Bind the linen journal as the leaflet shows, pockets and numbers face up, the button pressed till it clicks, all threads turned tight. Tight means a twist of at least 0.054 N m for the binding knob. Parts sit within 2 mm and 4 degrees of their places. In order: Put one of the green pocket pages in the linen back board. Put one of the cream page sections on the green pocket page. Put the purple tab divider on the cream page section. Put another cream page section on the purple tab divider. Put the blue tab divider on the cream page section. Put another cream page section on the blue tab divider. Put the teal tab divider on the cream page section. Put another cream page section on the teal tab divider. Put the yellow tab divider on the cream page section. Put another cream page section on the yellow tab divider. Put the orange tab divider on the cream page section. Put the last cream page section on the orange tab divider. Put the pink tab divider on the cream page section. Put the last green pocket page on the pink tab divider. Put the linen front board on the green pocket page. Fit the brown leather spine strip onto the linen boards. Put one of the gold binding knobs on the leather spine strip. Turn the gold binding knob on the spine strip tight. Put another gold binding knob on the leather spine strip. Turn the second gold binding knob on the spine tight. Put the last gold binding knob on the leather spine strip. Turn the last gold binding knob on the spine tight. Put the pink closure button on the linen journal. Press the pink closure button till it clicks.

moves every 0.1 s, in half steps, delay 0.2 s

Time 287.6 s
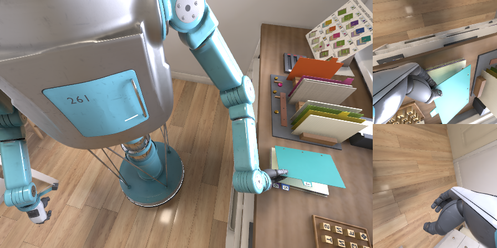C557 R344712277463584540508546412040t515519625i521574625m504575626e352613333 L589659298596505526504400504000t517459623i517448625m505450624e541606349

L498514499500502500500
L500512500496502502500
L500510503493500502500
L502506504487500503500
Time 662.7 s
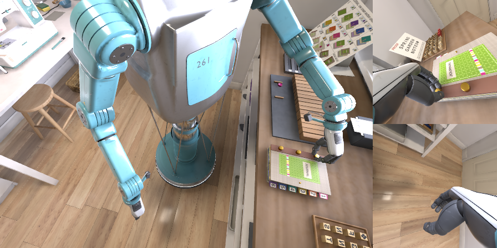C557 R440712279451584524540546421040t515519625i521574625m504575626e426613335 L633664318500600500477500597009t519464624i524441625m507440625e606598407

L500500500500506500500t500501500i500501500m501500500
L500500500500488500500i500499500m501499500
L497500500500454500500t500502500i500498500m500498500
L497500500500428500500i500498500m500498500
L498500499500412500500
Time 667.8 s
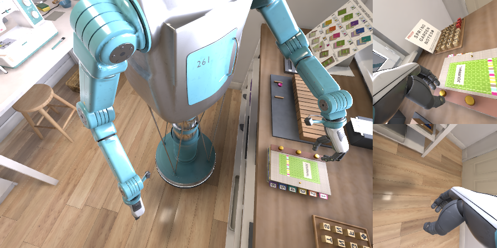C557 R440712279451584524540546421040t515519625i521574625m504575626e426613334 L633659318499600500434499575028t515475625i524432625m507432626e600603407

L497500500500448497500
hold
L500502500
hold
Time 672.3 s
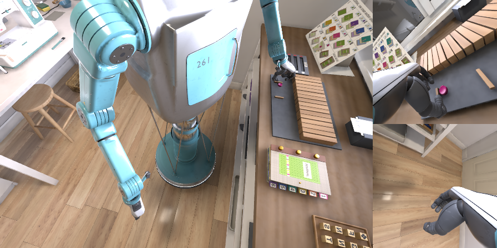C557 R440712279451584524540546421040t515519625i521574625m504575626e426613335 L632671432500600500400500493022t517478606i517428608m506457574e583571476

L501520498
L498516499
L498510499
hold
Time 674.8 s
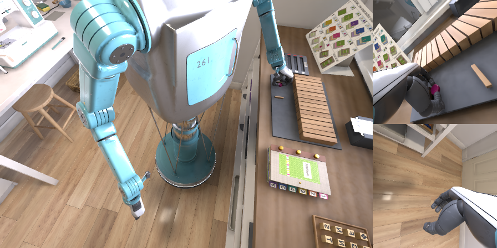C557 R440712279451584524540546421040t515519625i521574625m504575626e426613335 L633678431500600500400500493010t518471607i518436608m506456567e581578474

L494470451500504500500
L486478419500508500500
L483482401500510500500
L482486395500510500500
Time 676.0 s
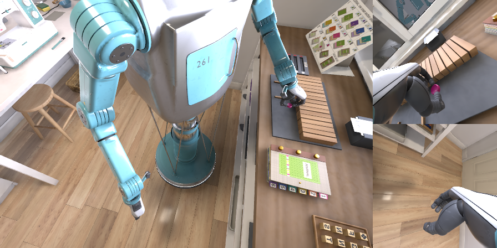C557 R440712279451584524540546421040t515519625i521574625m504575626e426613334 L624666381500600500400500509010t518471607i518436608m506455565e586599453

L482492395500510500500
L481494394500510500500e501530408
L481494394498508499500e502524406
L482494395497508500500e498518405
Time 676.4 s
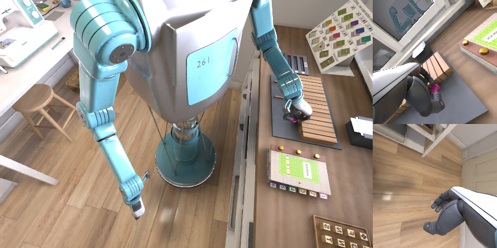C557 R440712279451584524540546421040t515519625i521574625m504575626e426613335 L620664355500600500401500517010t518471607i518436608m506455565e586611429

L482496395499510502500e493512404
L481496394500510500500e492504403
L481498394498510499500e490498404
L481502394498510499500e488490405
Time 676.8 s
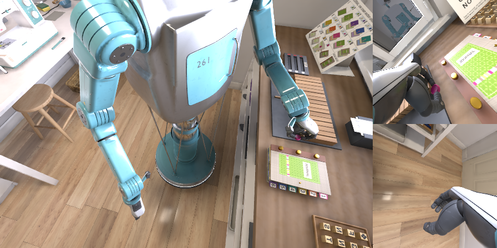C557 R440712279451584524540546421040t515519625i521574625m504575626e426613335 L616663331499600500403499524010t518471607i518436608m506455565e585614408

L481506397500510500500e486484403
L483510401499510502500
L486516419497508500500
L490518443
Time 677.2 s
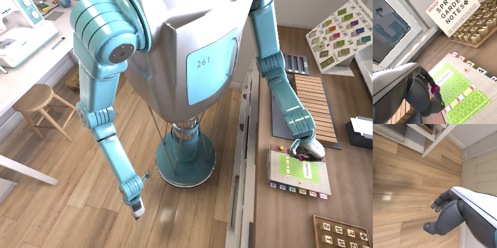C557 R440712279451584524540546421040t515519625i521574625m504575626e426613334 L612663311500600501405500530010t518471607i518436608m506455565e583612392

L494512472498502499500
hold
hold
hold
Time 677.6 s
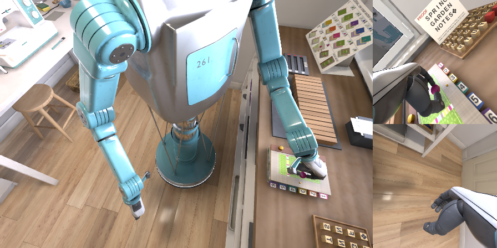C557 R440712279451584524540546421040t515519625i521574625m504575626e426613335 L610666298500600500406500533010t518471607i518436608m506455565e579608379

L496506486
L490510471
L490512471
L492514478
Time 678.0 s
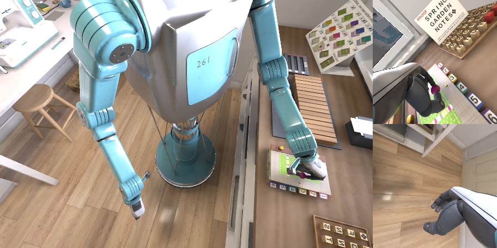C557 R440712280451584524540546421040t515519625i521574625m504575626e426613334 L610667297500600500406500534010t518471607i518436608m506455565e579608378

L496512489
L498508496e505492491
L500506500t499499499i501504498m500500499e508494496
Le503498500
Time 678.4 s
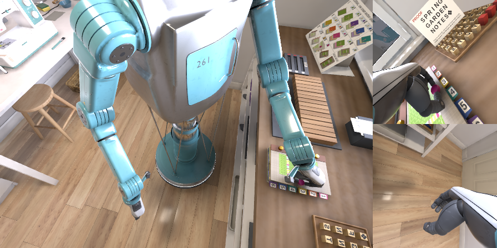C557 R440712279451584524540546421040t515519625i521574625m504575626e426613334 L608670292500600500406500534010t518471607i518436608m506455565e576605372

hold
hold
Li500503499
Li500501500
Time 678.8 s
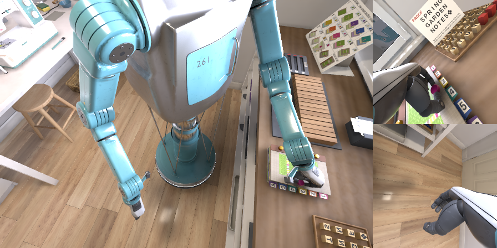C557 R440712279451584524540546421040t515519625i521574625m504575626e426613334 L608670292500600500406500534010t517471606i518437607m506456564e577604372

Lt500501500i500499500
Lt500502500i500499500
L500500500t500503500i500498500
Lt500503500i500498500
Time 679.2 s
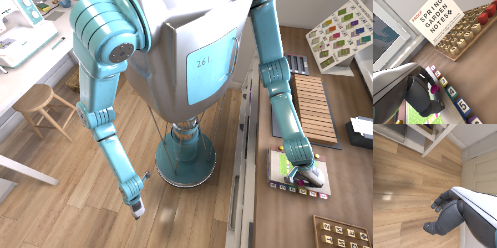C557 R440712279451584524540546421040t515519625i521574625m504575626e426613334 L608670292500600500406500534011t517471606i518435608m506456564e577604372

Li500498500
Li500498500
hold
L500496500
L500492500
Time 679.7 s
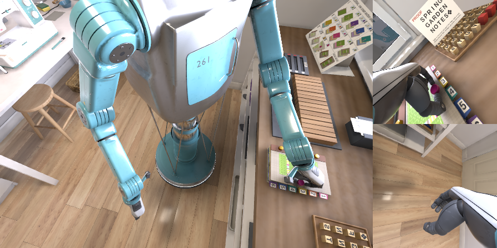C557 R440712279451584524540546421040t515519625i521574625m504575626e426613334 L608670292500600500406500534016t517475606i518433607m506456564e577604372

L500488500m500501503
L500486500t500497500i499502500m500501510
L500490500t500495500i500505500
L500494500
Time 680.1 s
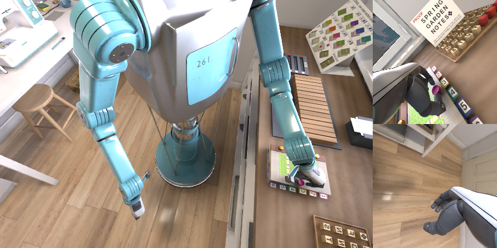C557 R440712279451584524540546421040t515519625i521574625m504575626e426613334 L608668292500600500406500534015t517474606i518433607m506457568e578604373

Li501505500
Lt501498500i501505500
L500504500t500498500i500505500
L500506500t500497500i500504500
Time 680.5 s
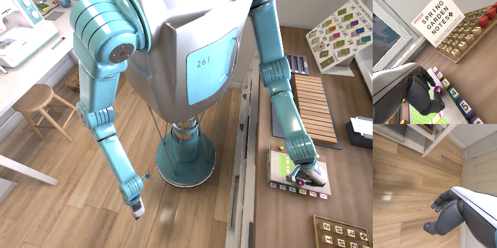C557 R440712279451584524540546421040t515519625i521574625m504575626e426613334 L608667292500600500406500534008t517470606i518438608m506457574e578605373

L501506498t500497500
L500508500t500496500
L500510500
L499512502
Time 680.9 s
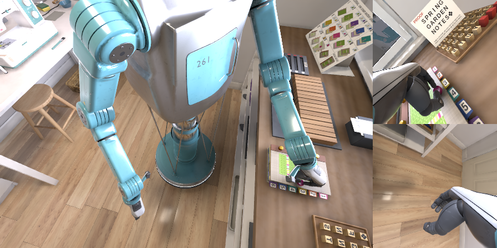C557 R440712279451584524540546421040t515519625i521574625m504575626e426613334 L608668292500600499406500534002t517466606i518443607m506457574e578604373

L499512502t500500499i500502499m500500499
L500514503t501499499i501503499m500500497
L500514503
L499514502i500502500m500500497
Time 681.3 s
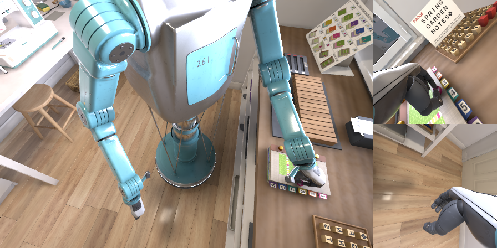C557 R439712280451584524540546421040t515519625i521574625m504575626e426613334 L608669292500600499406500534000t517464605i519443606m506457573e577604372

Lm500500497
hold
L497506503t500499501i500501501m500500497
L497498503
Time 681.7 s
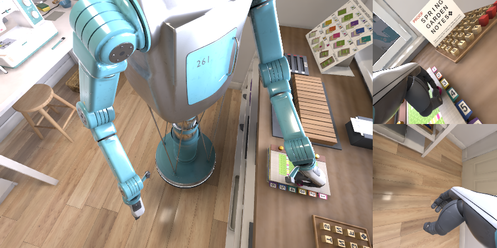C557 R439712280451584524540546421040t515519625i521574625m504575626e426613334 L609669292500600499406501534000t518463604i519445605m506457569e577604372

L497494503m500500497
L497492503
L499492502t500503501i500497501m500500501
Lt499509501i498490501m500500505
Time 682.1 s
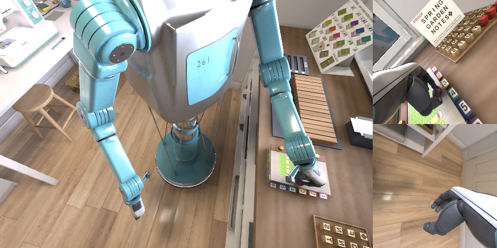C557 R440712279451584524540546421040t515519625i521574625m504575626e426613334 L608668292500600500406500534000t518463605i519446606m506456566e578605373

Lt499511501i498485501m500500504
Lt499510502m500500503
Lt500506501m500500505
Lt500503500
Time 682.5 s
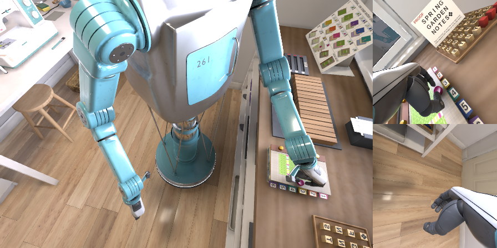C557 R440712279451584524540546421040t515519625i521574625m504575626e426613334 L608667292500600500406500534013t517473606i517433607m506457570e578605373

hold
L500502500
L500506500
L500508500
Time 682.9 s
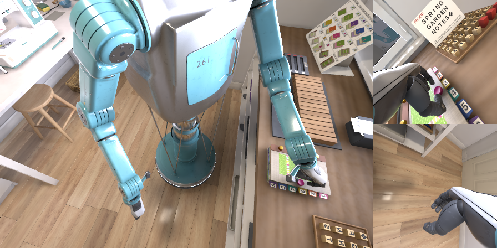C557 R440712279451584524540546421040t515519625i521574625m504575626e426613334 L608668292500600500406500534017t517476606i517431608m506457574e578605373

L500510500
L500510500
L500508500
L501506498
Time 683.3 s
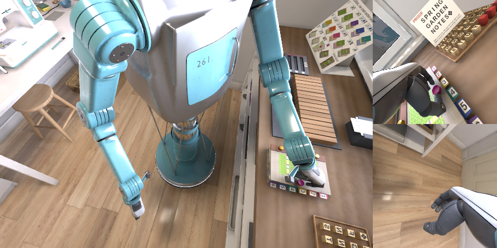C557 R440712279451584524540546421040t515519625i521574625m504575626e426613334 L608670292500600500406500534017t517476606i517431608m506457575e577604372

hold
hold
Lt500497500i500502500
Lt500495500i500505500
hold
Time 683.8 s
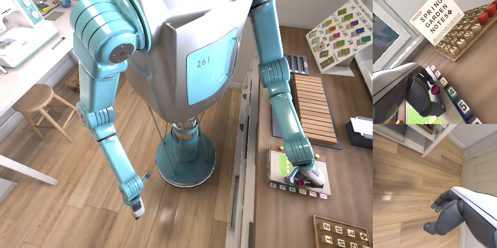C557 R440712279451584524540546421040t515519625i521574625m504575626e426613334 L608670292500600500406500534017t517476606i517431607m506457575e577604372

Li501505500
Lt500503500i501505501
Lt500502500i500501500
Lt500499499i500501499m500500498
